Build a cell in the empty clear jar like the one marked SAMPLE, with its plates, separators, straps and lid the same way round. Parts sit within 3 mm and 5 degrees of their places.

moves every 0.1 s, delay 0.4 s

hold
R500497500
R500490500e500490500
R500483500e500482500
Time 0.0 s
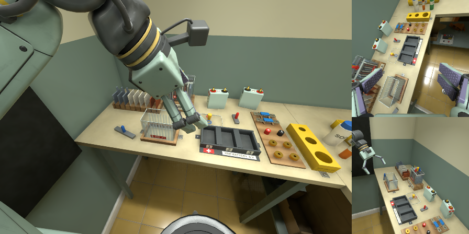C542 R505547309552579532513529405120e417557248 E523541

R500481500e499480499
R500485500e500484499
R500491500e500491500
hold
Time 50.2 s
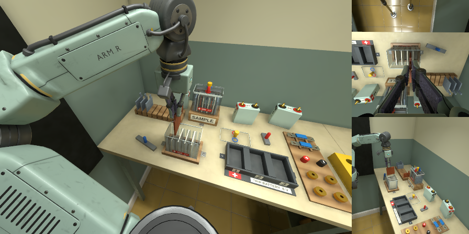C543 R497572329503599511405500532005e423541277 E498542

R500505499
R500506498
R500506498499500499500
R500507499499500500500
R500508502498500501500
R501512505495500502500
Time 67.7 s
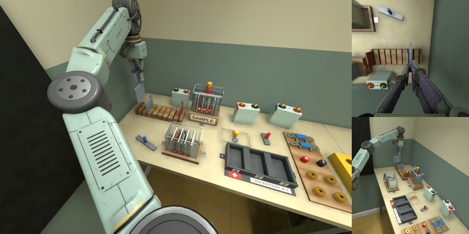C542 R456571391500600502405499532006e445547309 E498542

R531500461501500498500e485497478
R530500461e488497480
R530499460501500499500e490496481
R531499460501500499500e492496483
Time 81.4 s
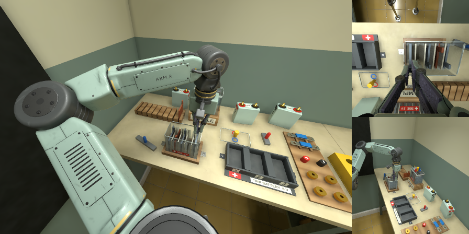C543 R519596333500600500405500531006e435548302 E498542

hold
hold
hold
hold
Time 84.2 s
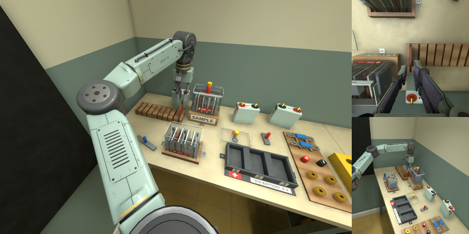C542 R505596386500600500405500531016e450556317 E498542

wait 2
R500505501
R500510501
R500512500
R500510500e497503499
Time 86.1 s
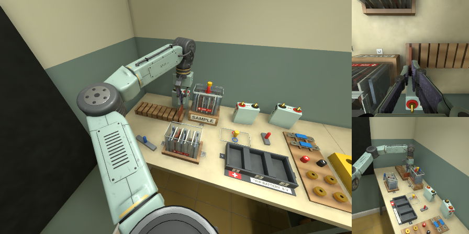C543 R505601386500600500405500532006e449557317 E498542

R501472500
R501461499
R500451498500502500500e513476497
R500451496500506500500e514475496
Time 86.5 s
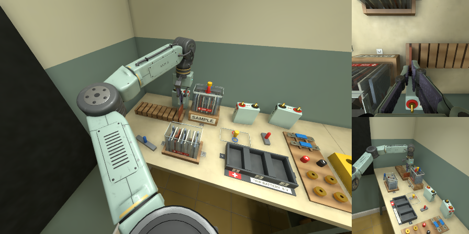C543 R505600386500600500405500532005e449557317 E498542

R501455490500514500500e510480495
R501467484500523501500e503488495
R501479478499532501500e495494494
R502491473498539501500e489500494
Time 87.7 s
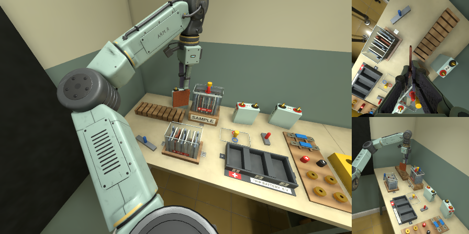C543 R507568366497600501477499597005e448546311 E498542

R503499471500543502500e489503491
R502499472500543501500e488497486
R502499472500544501500e486491480
R503499471501544501500e487498485
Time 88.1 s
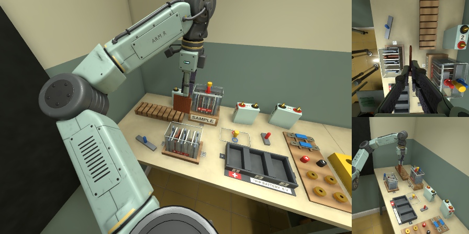C543 R507569353495600503542499591005e442547307 E498542

R503500472501542501500e488502488
R502500473501541500500e488505490
R502501476501535500500e489503489
R502504482500527500500e492503492
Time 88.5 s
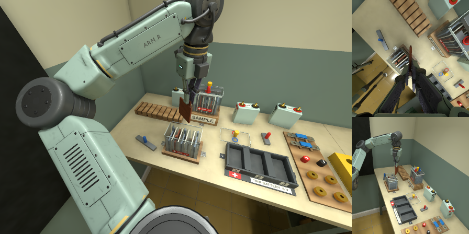C543 R508568340497600507590500544005e436546301 E498542

R501507489500518500500e494507498
R500508495500509500500e496509502
R500505498e498505501
hold
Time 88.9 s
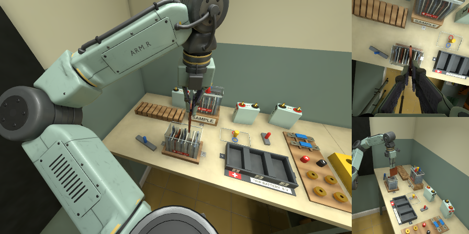C542 R509569329501599511599500486005e431547296 E498542

hold
hold
hold
R500503499500498500500
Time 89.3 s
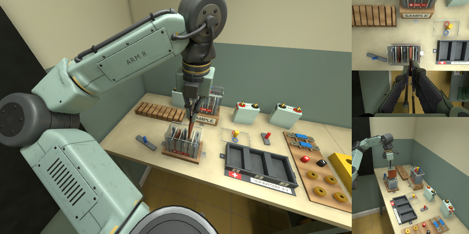C543 R509572325503599510595500468005e429550296 E498542

R500506498501497501500
R499506498
R499505498
R500507499499500500500
R501508502497500500500
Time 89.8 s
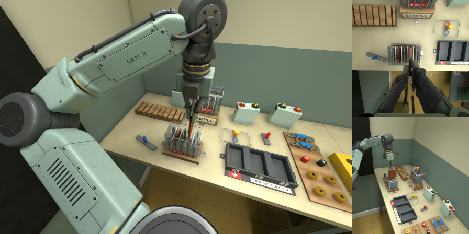C543 R509572325503599510595500470005e429550295 E498542

R502512505495500501500e503502506
R502518507494500502500e504503508
R502523505495500502500e502503504
R502528504497500501500e499497496
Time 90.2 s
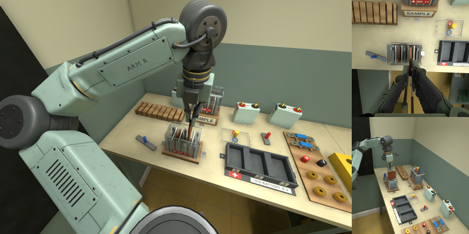C543 R509575324502599510596501471005e428551295 E498542

R500530502e496499494
R500530500500500500500e494507497
R500525500e495511500
R500520500e497509501
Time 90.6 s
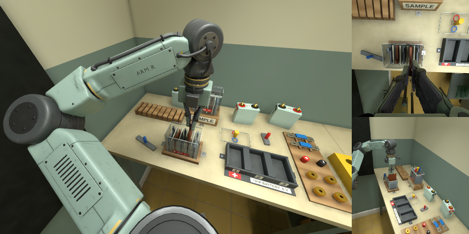C543 R510584327499600502596501471005e430553298 E498542

R500513500
R500507500
R500502500
R500500500
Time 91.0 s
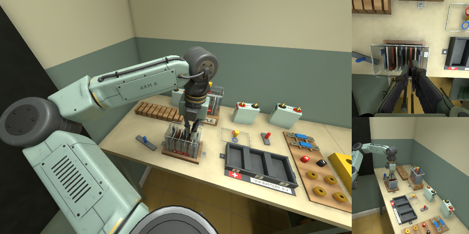C543 R510597327499600501596501471005e428555297 E498542

hold
hold
R500500500500500500510
R500500500500500500506
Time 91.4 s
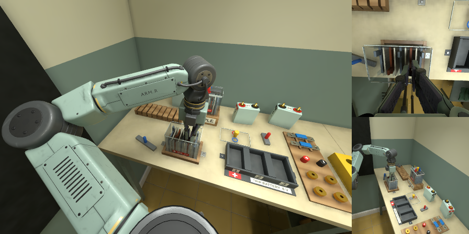C543 R510601327499600501596501471005e427557297 E498542

hold
hold
hold
hold
hold
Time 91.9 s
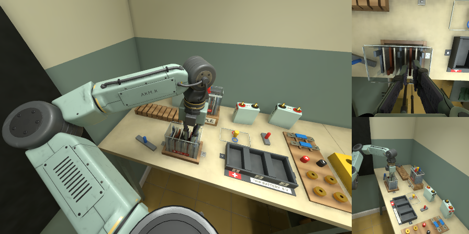C542 R510601327499600501596501471012e427557297 E498542

hold
R500493500
R499486500
R495480501501500500500
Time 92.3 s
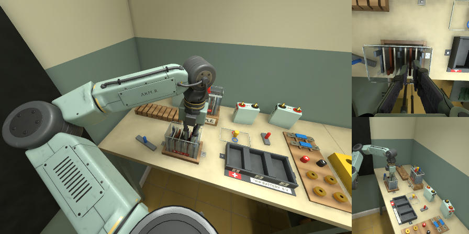C542 R510601327499600501596501471012e427557297 E498542

R489477502503500499522e494493488
R475482505507500498500e482503476
R461491507510500497500e472508459
R452499509512500496500e468512446
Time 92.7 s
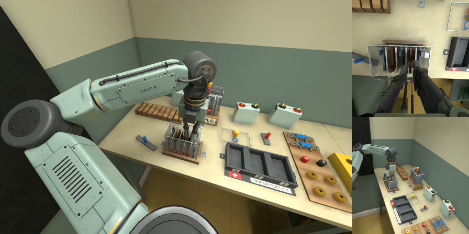C542 R510597327499600501596501471012e427556297 E498542

R450505510513500496500e469524445
R449508510513500496500e473538450
R449510510513500496500e478545452
R453515510513501496500e484548454
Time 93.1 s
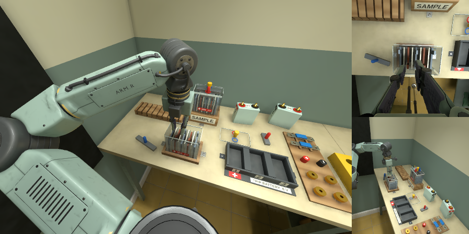C543 R497590330503599513596501471027e420557286 E498542

R456521509512500497500e489550456
R466529507509500498500
R477533505506500499500
R489527502503500500500
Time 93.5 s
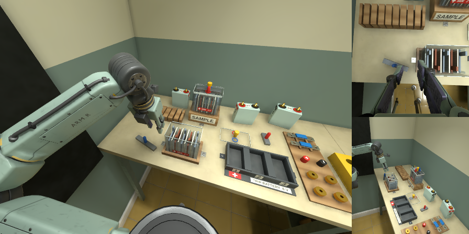C543 R475594335510594532596500471034e408571263 E498542

R497519500501500500500
R500509500
hold
R500500500
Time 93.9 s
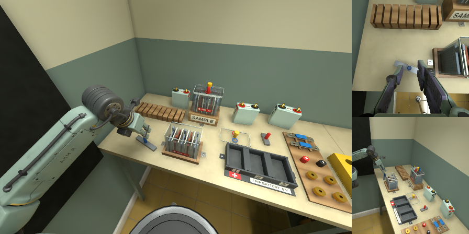C543 R461607338514589543596500470034e405593248 E498542

hold
hold
R500504500
R501508499
R501514499e500507493
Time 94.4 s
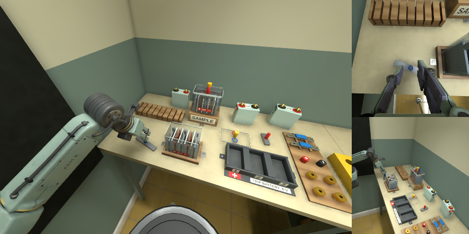C542 R461611338514589544596500470034e405597246 E498542

R500519500
R500516500
R500510500
R500505500
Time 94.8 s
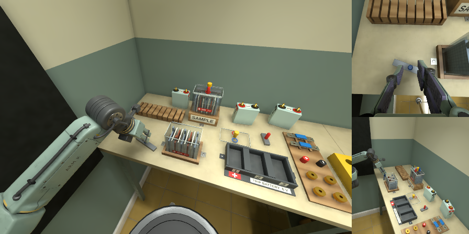C543 R461613337514589544596500470034e406598245 E498542

hold
hold
R500499500500500500466
hold
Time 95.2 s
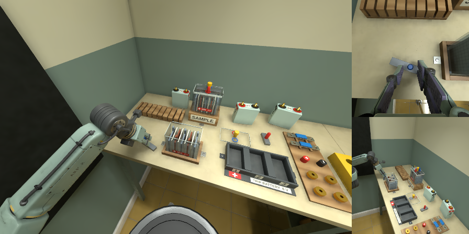C542 R461619337513589544596500470034e406602243 E498542

R500500500
hold
hold
hold
hold
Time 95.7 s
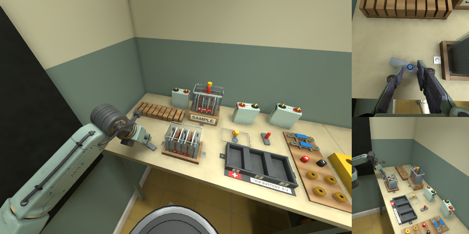C542 R461619337514589544595500470030e406602243 E498542

hold
hold
hold
R500494500
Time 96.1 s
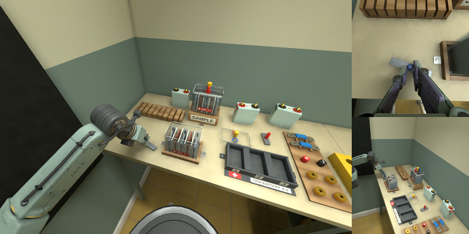C543 R461619337513589544596500470014e406602243 E498542

R500485500
R500470500
R500457499e496472509
R503450499500499500500e497463513
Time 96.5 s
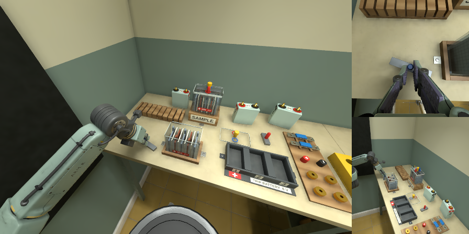C543 R461619337514589543595500470013e406602243 E498542

R510449500500498500500
R523455500501495500500e501460521
R535466499501493500500e504457522
R546478498501491500500e508456527
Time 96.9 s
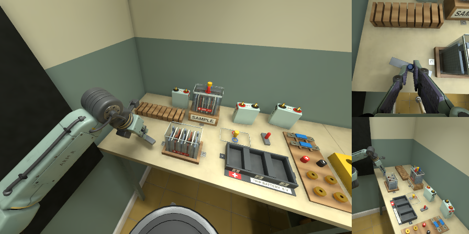C543 R461604337513589543596500471013e405594246 E498542

R551489498501489500500e512457531
R552495498500489500500e516457534
R551497498500490499500e522457535
R549500498500490499500e525460534
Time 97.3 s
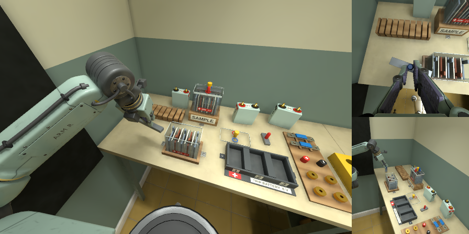C543 R473587337509589544598500479013e406576256 E498542

R543503497500491499500e525472536
R528506498501494499500e517491530
R513508500501497500500e507504520
R504505500
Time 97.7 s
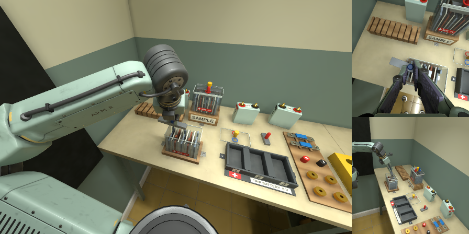C543 R496585336502589545600500495013e413556270 E498542

hold
hold
hold
hold
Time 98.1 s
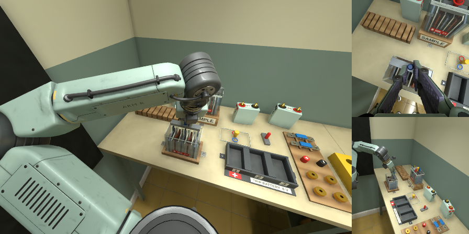C543 R507588335498589546600500503013e422549283 E498542

R500502499
R500506499
R500509500
R500510500
R500509499
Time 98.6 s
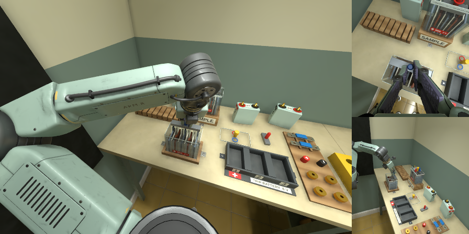C543 R507588335498589546600500503013e422550284 E498542

R500506499
R500502500
R500500500
hold
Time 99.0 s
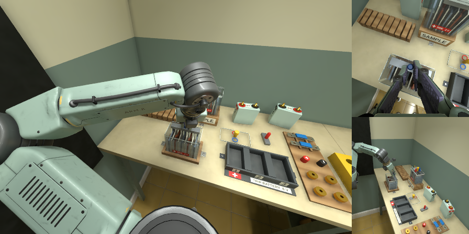C543 R507593335498589546600500503013e421551284 E498542

hold
R500500500500500500512
hold
hold
hold
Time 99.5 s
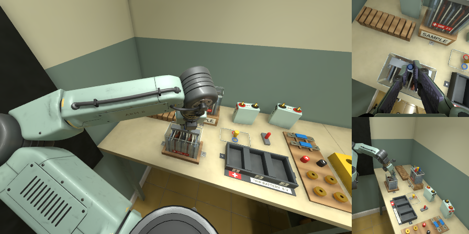C543 R507594335498589546600500503013e421552284 E498542

hold
hold
hold
hold
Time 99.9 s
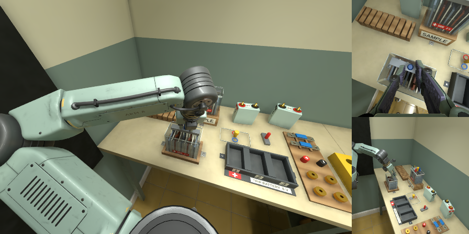C543 R507594335498589546600500503026e421552284 E498542

R500494500
R500486500
R504479500500501500500
R511477501500503500508e509487505
R525481502499506500500e517486517
R539490504499509500500e525498537
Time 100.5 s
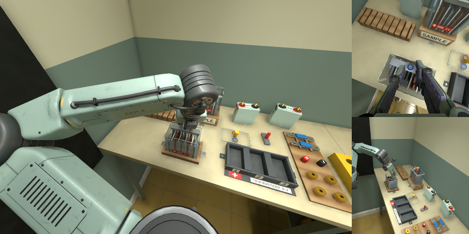C543 R507592335498589546600500503025e421552284 E498542

R548498505499511500500e531501544
R552504505499512500500e534497539
R551506504500512500500e536503539
R552508505500512499500e539512541
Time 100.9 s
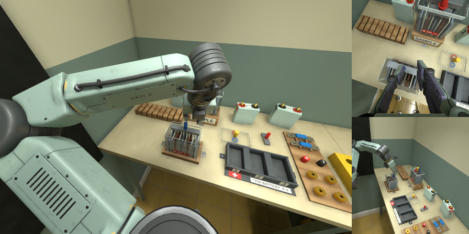C542 R514584335501589545600500497034e425548288 E498542

R552509505500512499500
R551508505500512500500
R551507504500512500500
R552507505499513500500e542510525
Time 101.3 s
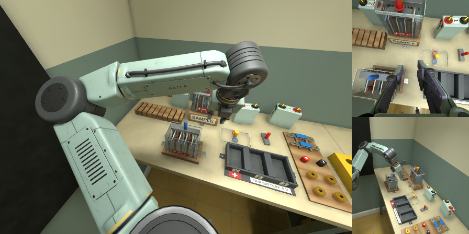C542 R537585337509590543598500479034e441548307 E498542

R552507505499513500500e544517525
R551508505500512499500
R552509505500512499500
R551510505500512500500
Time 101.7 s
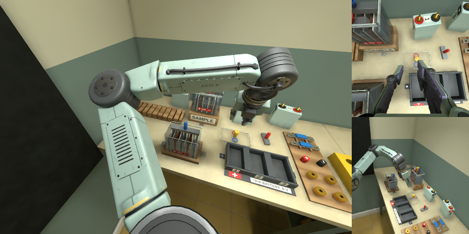C542 R560589339516591539592501461033e459550320 E498542

R550516505500512500500e539509509
R546522505500511499500e534511507
R534529504500508499500e524516506
R522533503500505499500e515518505
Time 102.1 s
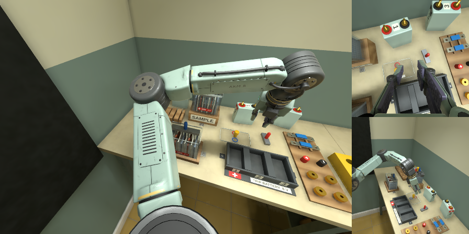C542 R583592341522591534584500445033e479556328 E498542

R511528502500503499500
R503517501
R499508501
hold
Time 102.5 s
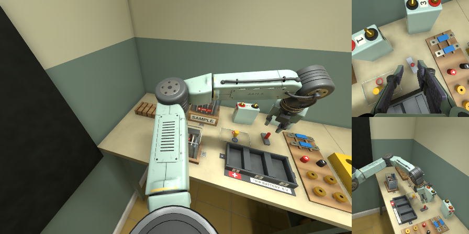C542 R601603342526592530575500434034e495561332 E498542

hold
R500500500
hold
hold
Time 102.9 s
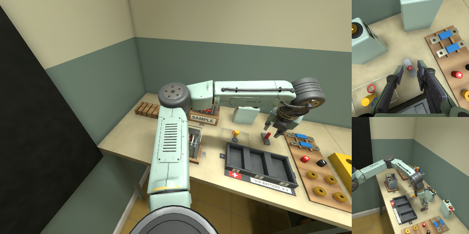C542 R602610342528591530574500432034e496565333 E498542

R500504499
R499508499
R499514500
R500519500
R500517500
R500511500
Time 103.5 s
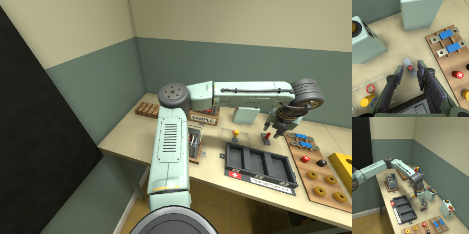C542 R602611342528591530574500432034e496566333 E498542

hold
hold
R500501500500500500466
hold
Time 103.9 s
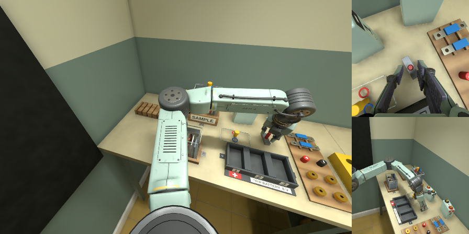C543 R602618342528591530574500432034e495569334 E498542

hold
hold
hold
hold
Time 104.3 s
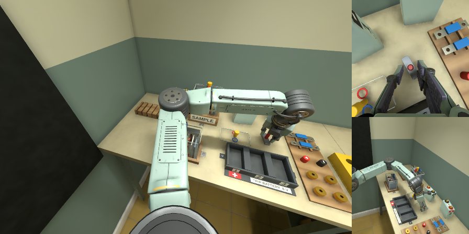C542 R602619342528591530574500432031e495570334 E498542

hold
hold
hold
hold
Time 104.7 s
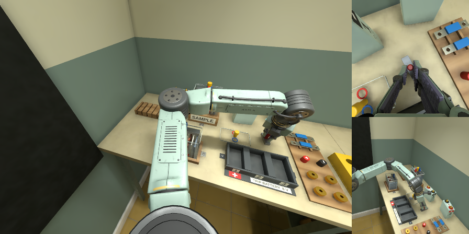C542 R602619342528591530574500432013e495570334 E498542

R500493500e499493499
R500485500
R500472500
R500461499
R500451499e504476494
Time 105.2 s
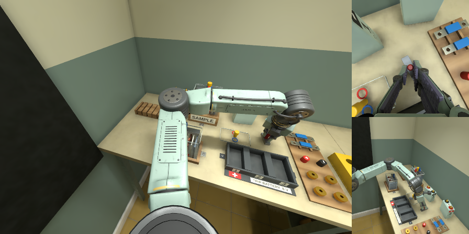C543 R602619342528591530574500432013e495570334 E498542

R499448499501499500500e504472492
R494449499501497500500e501474492
R487453498500494500500e496476492
R474462496500489500500e486479492
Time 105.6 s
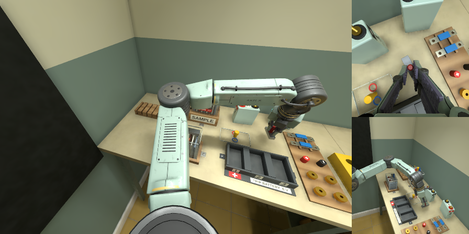C543 R602605342528591530574500432013e496565333 E498542

R463472494500484500500e477480491
R455485492500481500500e470484491
R450494491500478500500e466487490
R448499491500477501500e466489489
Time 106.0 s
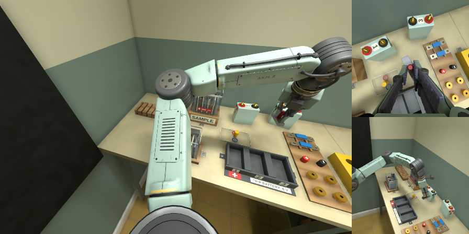C543 R598584341526591532578500438013e496553329 E498542

R447500491500477501500e466491488
R448499490499477500500e467492487
R447500490499477500500e466493485
R449500491500478501500e468494484
